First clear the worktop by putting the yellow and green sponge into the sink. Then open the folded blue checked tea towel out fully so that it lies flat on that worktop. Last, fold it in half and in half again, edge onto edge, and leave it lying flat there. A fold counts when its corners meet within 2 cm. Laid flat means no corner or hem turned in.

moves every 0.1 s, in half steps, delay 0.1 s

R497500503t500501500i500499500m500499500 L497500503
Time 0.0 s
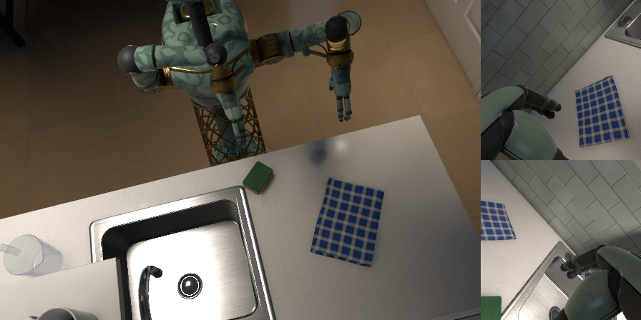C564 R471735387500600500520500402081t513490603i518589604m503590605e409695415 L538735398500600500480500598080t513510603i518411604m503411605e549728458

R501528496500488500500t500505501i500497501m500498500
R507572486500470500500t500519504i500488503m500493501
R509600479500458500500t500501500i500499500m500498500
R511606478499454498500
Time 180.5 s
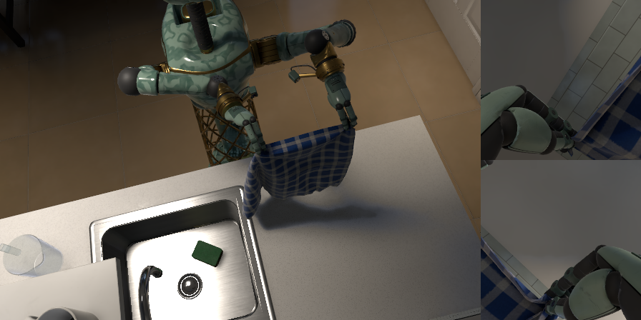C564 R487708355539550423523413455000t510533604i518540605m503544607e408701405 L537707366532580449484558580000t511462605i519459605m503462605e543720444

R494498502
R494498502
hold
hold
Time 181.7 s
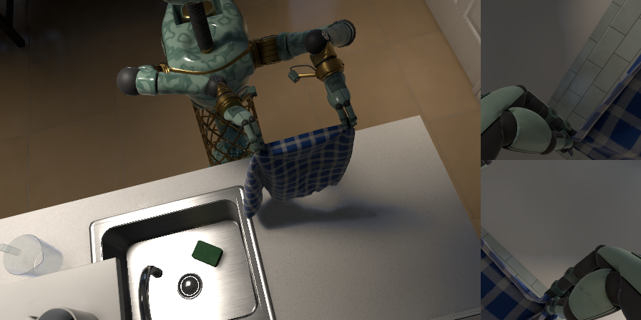C564 R487708355539550423523413455000t510533604i518540605m503544607e408701405 L537707366532580449484558580000t511462605i519459605m503462605e543720444

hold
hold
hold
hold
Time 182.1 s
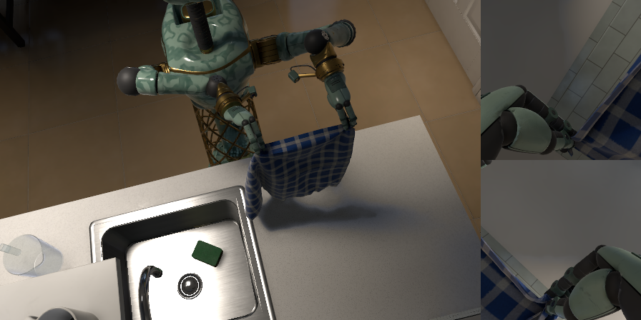C564 R487708355539550423523413455000t510533604i518540605m503544607e408701405 L537707366532580449484558580000t511462605i519459605m503462605e543720444

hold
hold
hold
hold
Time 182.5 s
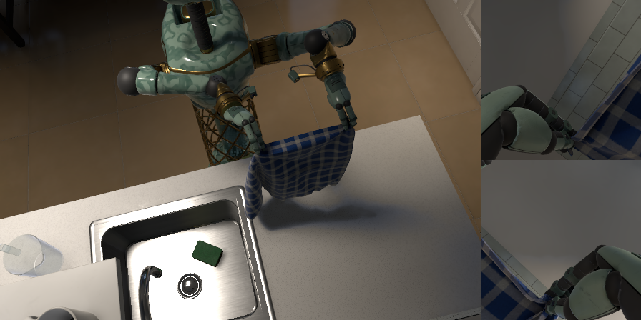C564 R487708355539550423523413455000t510533604i518540605m503544607e408701405 L537707366532580449484558580000t511462605i519459605m503462605e543720444

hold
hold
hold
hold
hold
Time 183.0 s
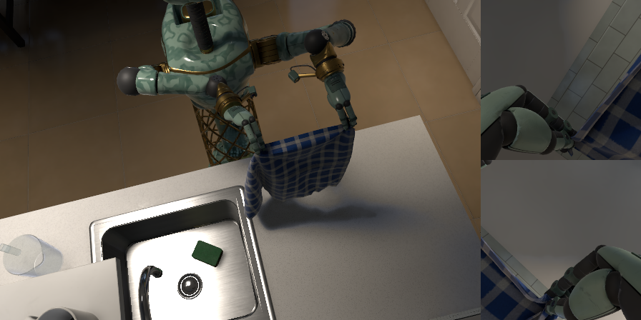C564 R487708355539550423523413455000t510533604i518540605m503544607e408701405 L537707366532580449484558580000t511462605i519459605m503462605e543720444

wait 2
R501510502 L484462496495504489500
R504518501 L471424491490508480500e473470476
R508520500505500503500 L463414491488508476500e468468473
R513518501512500505500 L460418490485508475500
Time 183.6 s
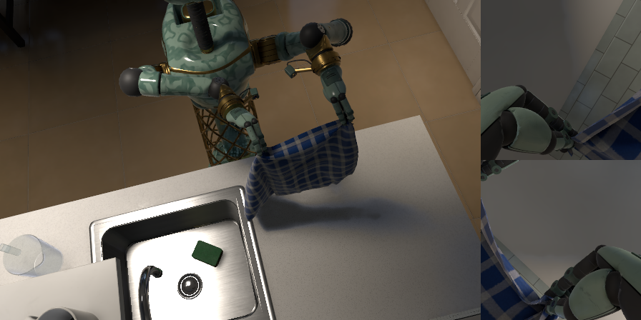C564 R488711355539551423523414455000t510533604i518540605m503544607e409702404 L534697364537574444492562578000t511462605i519459605m503462605e540716441

R515516502514500507500 L455422487487508474500
R516514504514500507500 L451424486489508474500
R516512506514500507500 L446428485488506476500
R516512506512500505500i497479488m502486492 L446436485488506478500
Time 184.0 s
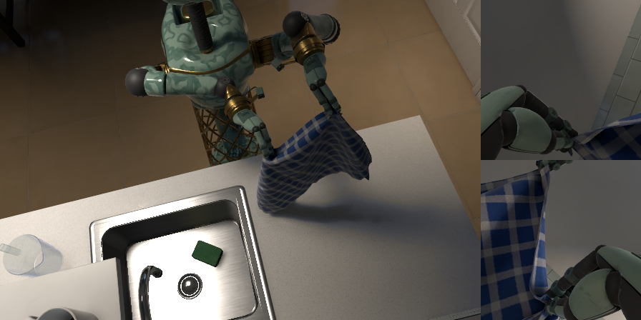C564 R492715355536560429527420446000t510533604i518540605m503544607e413702404 L524679360547561436509569572000t511462604i519459605m503462605e531708437

R507508504507500504500t506523489i498488494m501494495 L463460491494504485500
R501502502t504501498i500507500m501509499
Rt503485500i500521501m501518500
Rt503481501i499521501m501515499
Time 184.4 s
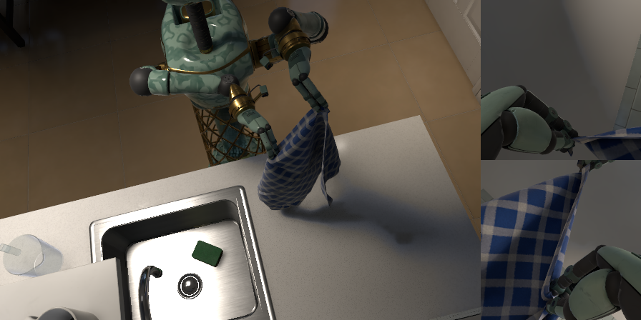C564 R494716355534565432529424442000t510534603i518544605m503548606e416703405 L518672358550554433517570569000t511462604i519459605m503462605e523703435

Rt502482501i499518499m500512499
Rt500492500i499507499m500505499
Rt500498500
hold
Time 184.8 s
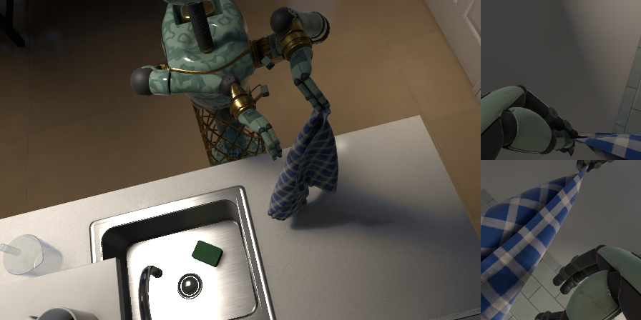C564 R494716355534565432529424442035t513515604i517563605m503563605e416703405 L519672358550554433516570569000t511462604i519459605m503462605e524703435

hold
hold
hold
R493500504502500499500
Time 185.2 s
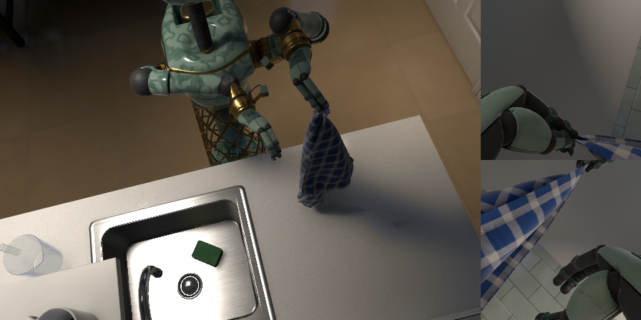C564 R494716355534565432529424442035t513516605i517563605m503563605e416703405 L519672358550554433516570569000t511462604i519459605m503462605e524703435

R469494515514496498500
R443492526530494496500t500497500i500502500m500503500
R426510526539494492500
R420536517543496489500t500498500e422520477 L493498504
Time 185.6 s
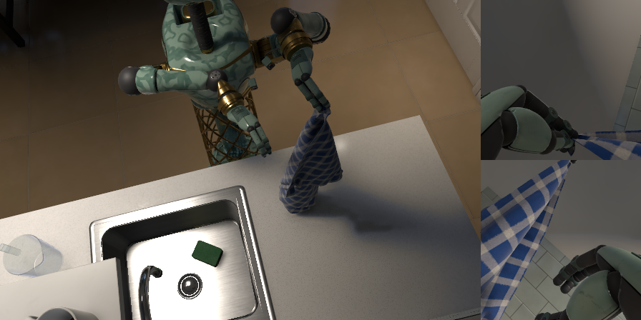C564 R486716359538573444529433432037t513514605i517564605m503564605e408701405 L519672358550554433516570569000t511462604i519459605m503462605e524703435

R421562505546500486500
R424580495547504483500
R432590493547506483500
R440594493547506481500
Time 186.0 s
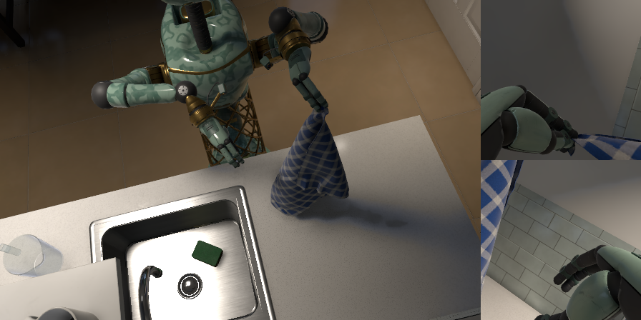C564 R470730360547583471522456413040t513513605i517565605m503566605e390707400 L519672358550554433516570569000t511462604i519459605m503462605e524703435

R454596491545510476500
R469598492544516470500
R479600491541520468500
R487596489538520471500
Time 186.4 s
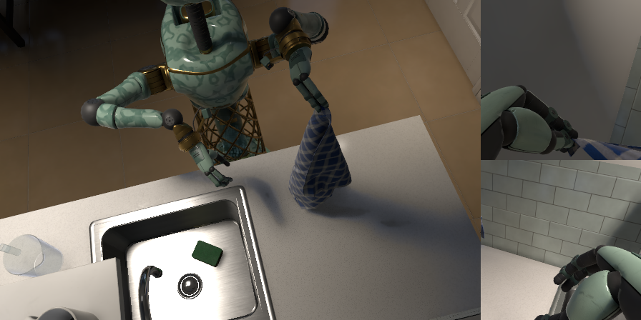C564 R461755358565576495505489401040t513513605i517565605m503566605e376723395 L519672358550554433517570569000t511462604i519459605m503462605e524703435

R494560493524512483500e493542483
R498520501e500520492
hold
hold
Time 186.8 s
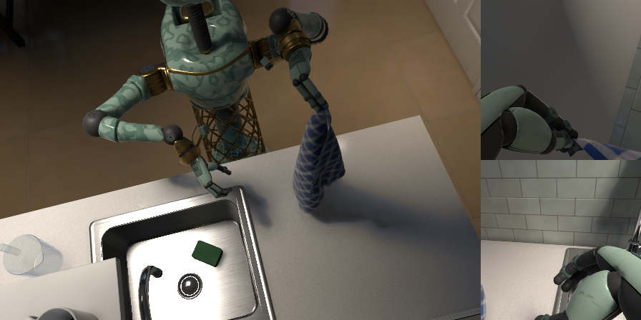C564 R460763357571571500499500400040t513513605i517565605m503566605e375728393 L519672358550554433516570569000t511462604i519459605m503462605e524703435

hold
hold
R501500502
R502500501 L501502502
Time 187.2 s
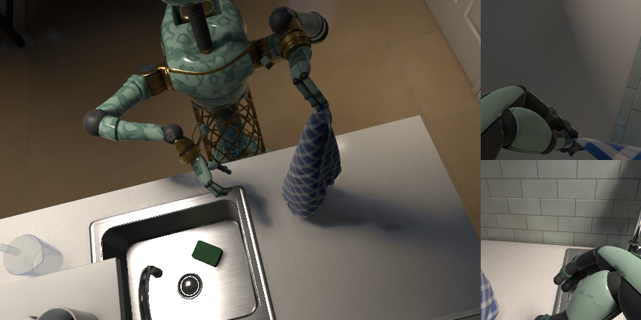C564 R460762357571571500500500400040t513513605i517565605m503566605e375728393 L519672359550554433516570569000t511462604i519459605m503462605e524703435

hold
R501498502
hold
hold
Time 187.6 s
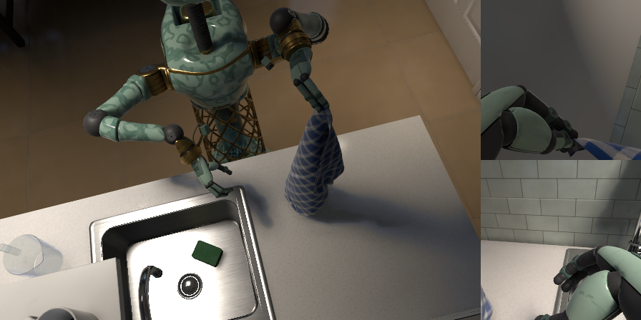C564 R461762357571571500500500400040t513513605i517565605m503566605e375728392 L519672358550554433516570569000t511462604i519459605m503462605e524704435

hold
hold
L499500502
hold
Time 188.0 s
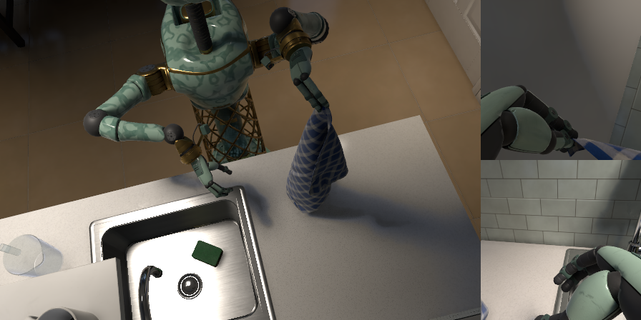C564 R461762357571571500500500400040t513513605i517565605m503566605e375728392 L519672358550554433516570569000t511462604i519459605m503462605e524704435

hold
hold
hold
hold
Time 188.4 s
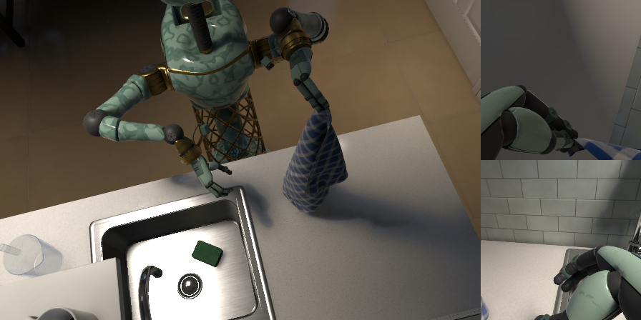C564 R461762357571571500500500400040t513513605i517565605m503566605e375728392 L519672358550554433516570569000t511462604i519459605m503462605e524704435

hold
hold
hold
hold
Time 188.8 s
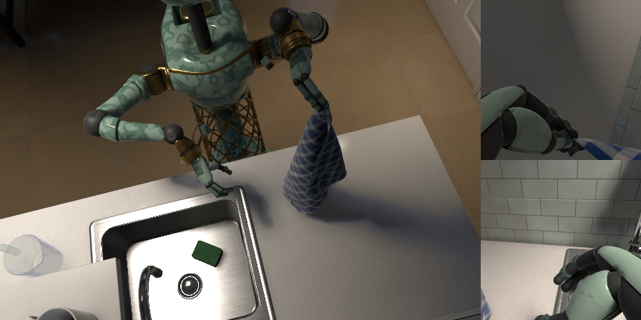C564 R461762357571571500500500400040t513513605i517565605m503566605e375728392 L519672358550554433516570569000t511462604i519459605m503462605e524704435

hold
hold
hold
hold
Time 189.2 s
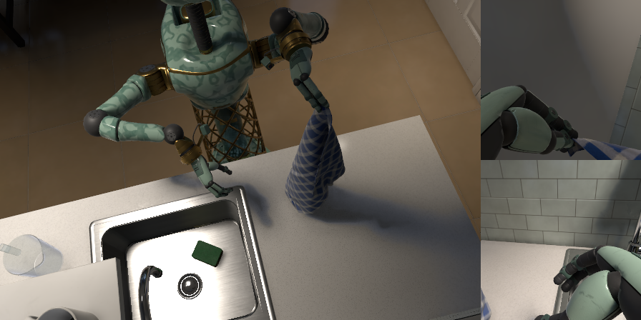C564 R461762357571571500500500400040t513513605i517565605m503566605e375728392 L519672358550554433516570569000t511462604i519459605m503462605e524704435

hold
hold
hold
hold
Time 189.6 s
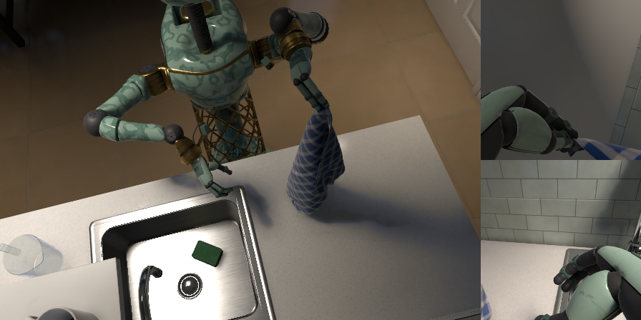C564 R461762357571571500500500400040t513513605i517565605m503566605e375728392 L519672358550554433516570569000t511462604i519459605m503462605e524704435

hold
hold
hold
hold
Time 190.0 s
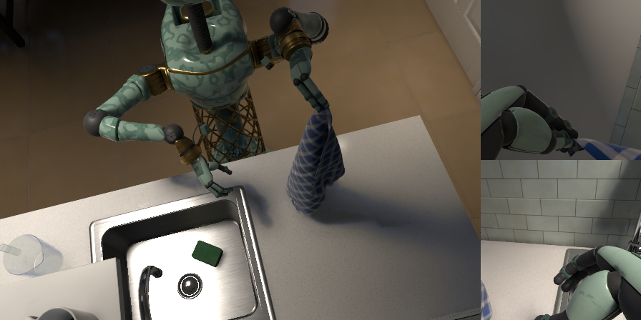C564 R461762357571571500500500400040t513513605i517565605m503566605e375728392 L519672358550554433516570569000t511462604i519459605m503462605e524704435

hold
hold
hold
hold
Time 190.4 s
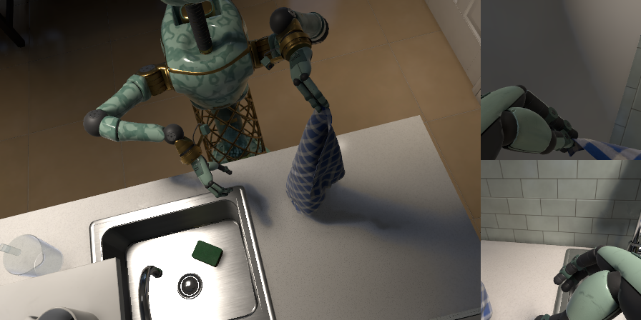C564 R461762357571571500500500400040t513513605i517565605m503566605e375728392 L519672358550554433516570569000t511462604i519459605m503462605e524704435

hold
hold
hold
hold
